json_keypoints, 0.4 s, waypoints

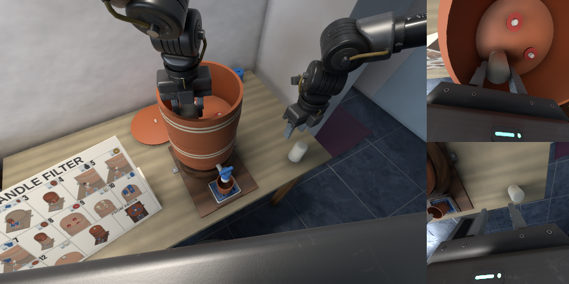R 460 -311 192, 0 0 -100, 34 -94 0, 45. L 470 6 317, 0 0 -100, 1 -100 0, 44. Base. Head -7 57. Camera 119 -10 717, 54 -7 -84, -13 -99 0
{"right": {"points": [460.2, -310.6, 312.3, 449.3, -280.2, 192.2, 471.5, -341.5, 192.4]}, "left": {"points": [470.4, 6.0, 437.2, 470.7, -26.1, 317.2, 470.1, 38.2, 317.2]}, "base": [0.0, 0.0, 0.000], "head": [-0.131, 1.000]}

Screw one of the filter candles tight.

{"right": {"points": [460.4, -310.2, 312.4, 449.4, -279.8, 192.4, 471.6, -341.1, 192.5]}, "left": {"points": [470.7, 6.8, 437.0, 471.3, -32.8, 317.0, 470.1, 46.5, 317.0]}}
